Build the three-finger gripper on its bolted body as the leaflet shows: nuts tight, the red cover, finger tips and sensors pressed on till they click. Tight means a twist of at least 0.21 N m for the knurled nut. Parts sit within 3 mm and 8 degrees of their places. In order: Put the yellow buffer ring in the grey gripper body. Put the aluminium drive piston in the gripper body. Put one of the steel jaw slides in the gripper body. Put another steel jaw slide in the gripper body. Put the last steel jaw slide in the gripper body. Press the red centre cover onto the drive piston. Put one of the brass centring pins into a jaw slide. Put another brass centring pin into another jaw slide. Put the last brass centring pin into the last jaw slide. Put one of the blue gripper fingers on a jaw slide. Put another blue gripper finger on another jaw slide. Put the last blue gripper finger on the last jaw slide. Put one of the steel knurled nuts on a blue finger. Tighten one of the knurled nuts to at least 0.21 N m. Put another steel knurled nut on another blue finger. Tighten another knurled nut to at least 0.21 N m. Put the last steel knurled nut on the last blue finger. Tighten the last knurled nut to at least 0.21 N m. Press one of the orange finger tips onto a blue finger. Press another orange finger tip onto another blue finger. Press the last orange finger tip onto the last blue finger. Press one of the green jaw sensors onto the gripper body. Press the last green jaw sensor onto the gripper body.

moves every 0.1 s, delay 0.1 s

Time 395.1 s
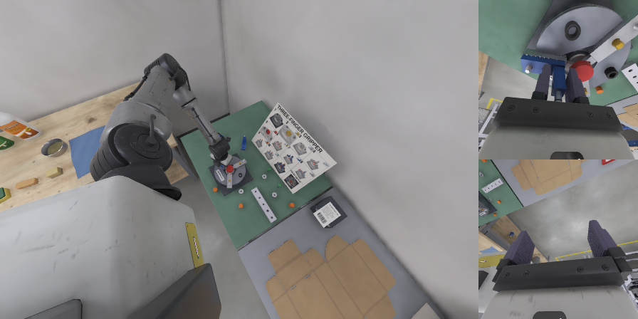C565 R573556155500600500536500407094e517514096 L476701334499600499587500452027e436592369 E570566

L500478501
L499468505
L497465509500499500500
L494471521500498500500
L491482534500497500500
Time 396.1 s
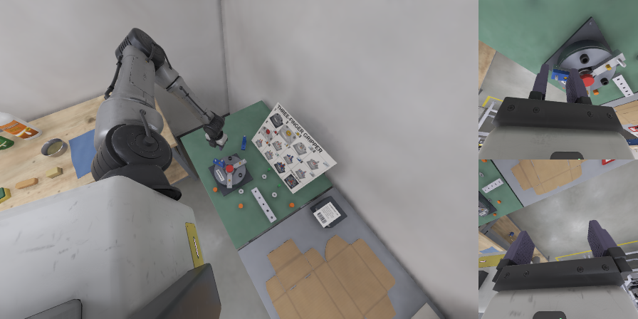C565 R573556155500600500536500407094e517514096 L469689357499600500591501458032e424576370 E570566

L490527537500497500500
L490526536501496499500
L491523533501497499500
L493517527500498500500
L495510521501498500500
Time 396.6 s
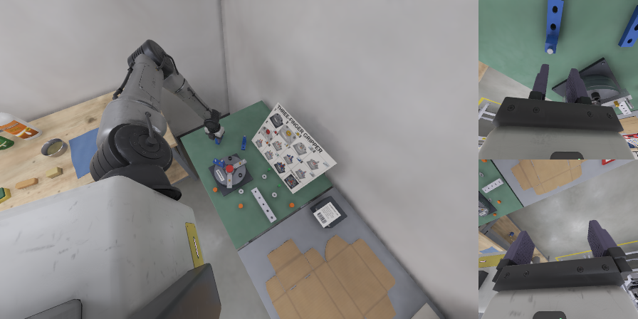C565 R573556155500600500536500407094e517514096 L464704376500600500593500464032e429584370 E570566

L497505511e507502501
Le504500501
L501500501500500500500
L499500500
hold
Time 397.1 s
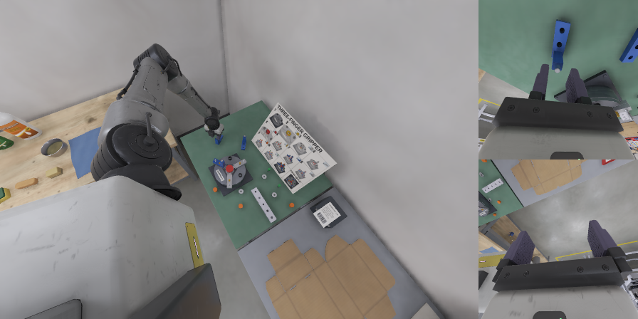C565 R573556155500600500536500407094e517514096 L462706382500600500594500466032e431585370 E570566

L500501499
L500508499
L500516499
L500520499
L499520500
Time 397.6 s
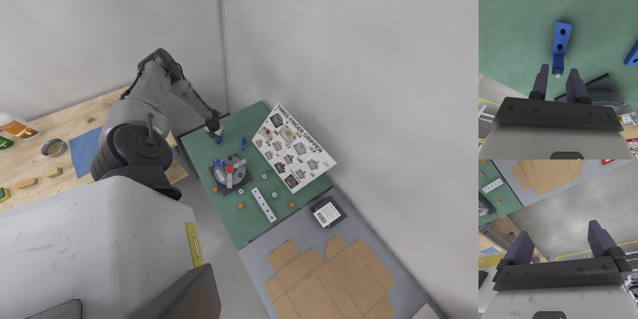C565 R573556155500600500536500407094e517514096 L462711382500600500594500466032e433588369 E570566

L500520500
L501519500
L500514500
L500508501
hold
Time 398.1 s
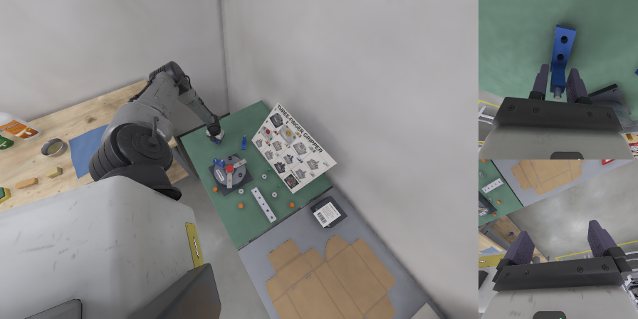C565 R573556155500600500536500407094e517514096 L462721382500600500594500466032e438598367 E570566

L500501500
hold
hold
L500500500500499500475
hold
hold
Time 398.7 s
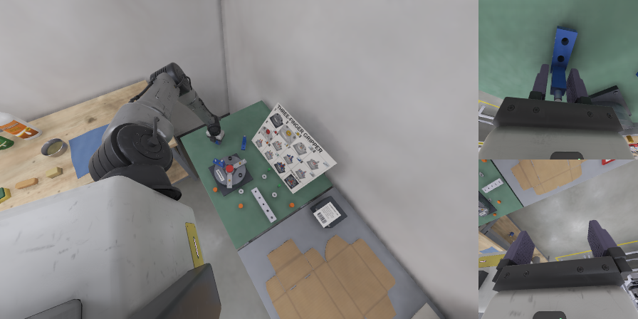C565 R573556155500600500536500407094e517514096 L462721382500600500594500467032e438598367 E570566

hold
hold
hold
hold
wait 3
L501490498500501500500
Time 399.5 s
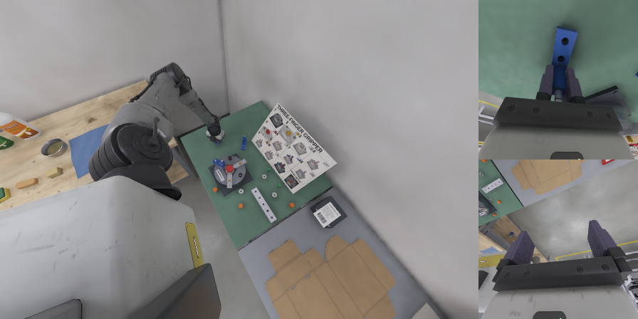C565 R573556155500600500536500407094e517514096 L462721382500600500594500467019e438598367 E570566

L503480495500503500500
L508473489500505500500
L514471480500508500500
L518472472500511500500
L520474469499513500500
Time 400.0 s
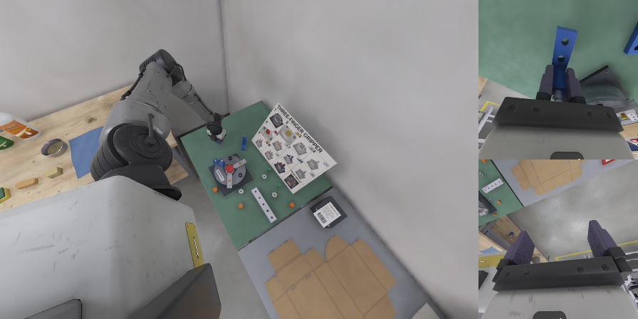C565 R573556155500600500536500407094e517514096 L468707373500600501589500455019e433587370 E570566

L522476467499513500500
L522478467500513500500
L523481465500514500500
L523482465500514500500e509501501
L524484464500515500500e511503501
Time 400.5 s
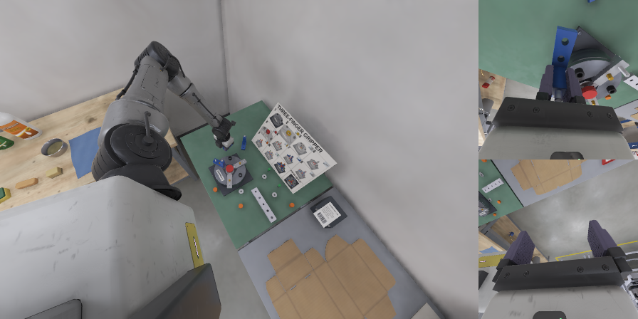C565 R573556155500600500536500407094e517514096 L479696357500600501576500435019e432584370 E570566

L524486464499515500500e514505501
L522491465499514500500
L522494467500513500500
L517499473500511500500
L512502481500508500500
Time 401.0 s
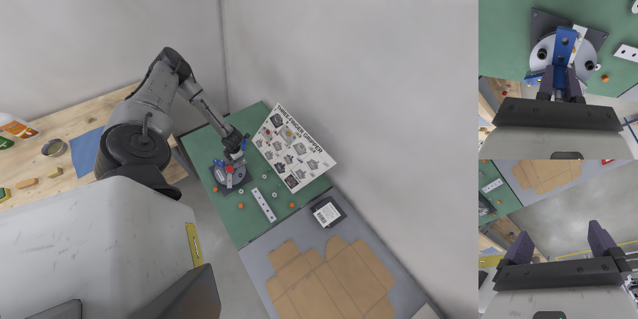C565 R573557155500600500536500407094e517514096 L493691337500600500555500416019e443590370 E570566

L506502491500504500500
hold
hold
hold
L499503500500500499500
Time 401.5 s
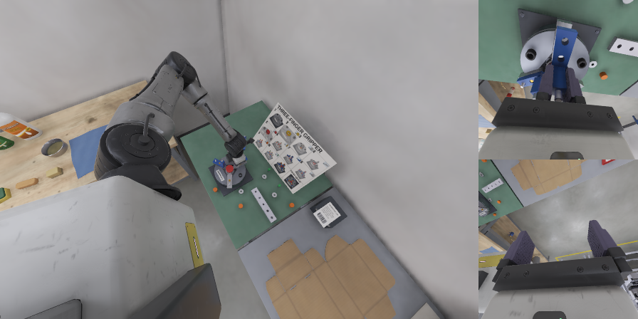C565 R573557155500600500536500407094e517514096 L494692334500600500552500415019e444591370 E570566

L499507500
L499508500
L500507500
L500508500
L500508500
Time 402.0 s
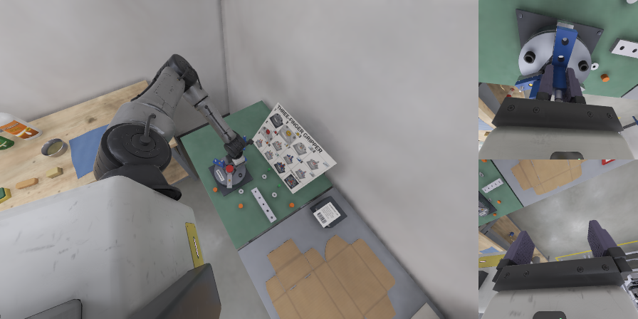C565 R573557155500600500536500407094e517514096 L494696335501600500552500415019e445593369 E570566

L500507500
L500507501
L500508500
L500507500
L500504500
